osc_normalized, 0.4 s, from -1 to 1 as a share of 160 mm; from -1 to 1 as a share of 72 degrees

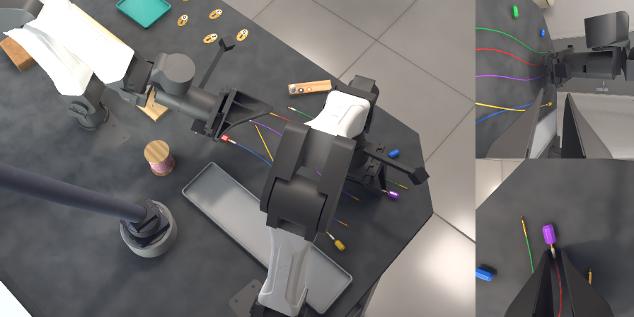R 386 -229 14, 6 -23 -97, -92 -38 3, 16. L 301 1 124, 48 -81 -33, -15 -45 88, 27. Camera -44 -473 1073, 22 40 -89, 77 -64 -9

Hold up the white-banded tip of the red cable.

[0.034, 0.008, -0.001, 0.001, -0.019, 0.005, 1.00, 0.000, 0.000, 0.000, 0.000, 0.000, 0.000, 0.29]
